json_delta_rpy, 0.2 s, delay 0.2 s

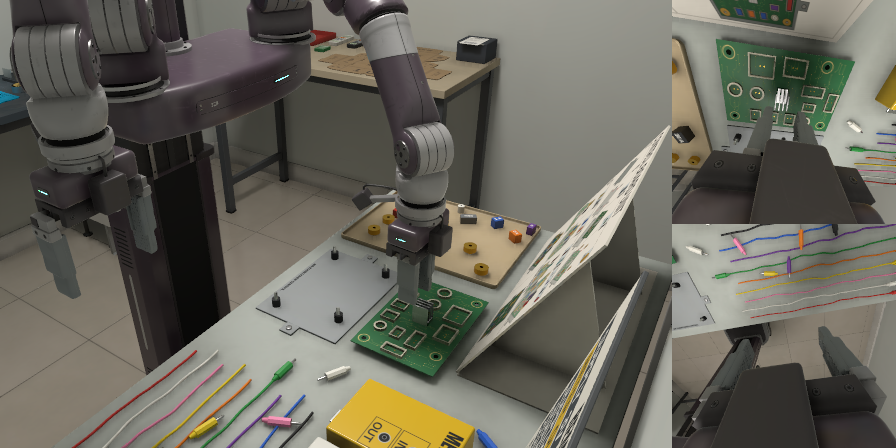R 300 -427 244, 0 1 -100, 0 -100 -1, 94. L 507 -74 74, -1 0 -100, -5 -100 1, 32. Base. Camera 833 -739 606, -50 71 -50, 82 57 -2

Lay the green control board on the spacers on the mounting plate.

{"left": {"position": {"x": 0.7, "y": -0.3, "z": 0.2}}}
